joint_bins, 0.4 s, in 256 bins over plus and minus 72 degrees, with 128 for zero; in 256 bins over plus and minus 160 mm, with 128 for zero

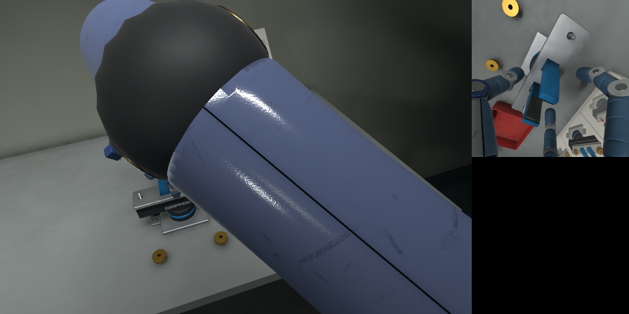R joints -18 56 -43 62 37 74 3, 654 -23 106, 0 0 -100, 91 -41 0, 80, tips 0 -48 146, 41 24 146, -42 24 147. Torso joints 515. Camera 214 144 492, 62 -48 -62, -66 -75 -8

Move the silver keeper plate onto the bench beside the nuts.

128 128 128 128 128 127 128 144 128 128 128 128 128 128 128 128 128 128
